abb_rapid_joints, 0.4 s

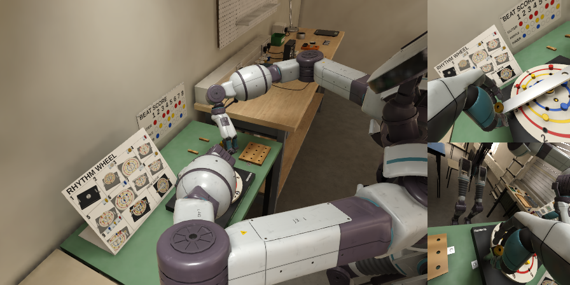R joints 116 43 -99 89 127 -81 -96, 678 -157 137, 2 1 -100, -70 71 -1, 30, tips 21 30 153, 37 75 151, 9 86 154. L joints 127 50 -115 123 47 -66 89, 676 143 139, 1 -1 -100, -100 -3 -1, 37, tips 22 -29 153, 34 -86 155, 9 -86 155. Torso joints 446. Base. Camera 246 748 923, 39 -70 -60, -89 -46 -4
T_ROB_R: MoveAbsJ [115.7,42.9,-99.5,88.6,126.8,-80.7,-95.6], vmax, fine, tool0;
T_ROB_R: g_MoveTo 30.2;
T_ROB_R: Set_thumb [21.2,30.0,152.8];
T_ROB_R: Set_index [36.6,75.0,151.4];
T_ROB_R: Set_middle [9.3,86.1,154.2];
T_ROB_L: MoveAbsJ [127.3,49.6,-114.9,123.3,47.3,-65.9,89.0], vmax, fine, tool0;
T_ROB_L: g_MoveTo 36.6;
T_ROB_L: Set_thumb [21.6,-29.4,153.2];
T_ROB_L: Set_index [33.7,-86.4,154.6];
T_ROB_L: Set_middle [9.3,-86.4,154.7];
Set_torso [445.8];
Set_base [0.0,0.0,0.0];

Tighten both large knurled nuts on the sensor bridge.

T_ROB_R: MoveAbsJ [117.9,32.3,-102.9,82.9,120.5,-103.1,-130.6], vmax, fine, tool0;
T_ROB_R: g_MoveTo 36.3;
T_ROB_R: Set_thumb [21.3,29.6,152.8];
T_ROB_R: Set_index [33.1,86.9,155.2];
T_ROB_R: Set_middle [9.2,86.8,154.1];
T_ROB_L: MoveAbsJ [123.3,38.0,-109.3,117.1,58.7,-97.1,129.0], vmax, fine, tool0;
T_ROB_L: g_MoveTo 36.4;
T_ROB_L: Set_thumb [21.6,-29.3,153.2];
T_ROB_L: Set_index [33.7,-86.0,154.7];
Set_torso [444.9];
Set_base [1.4,0.1,0.0];
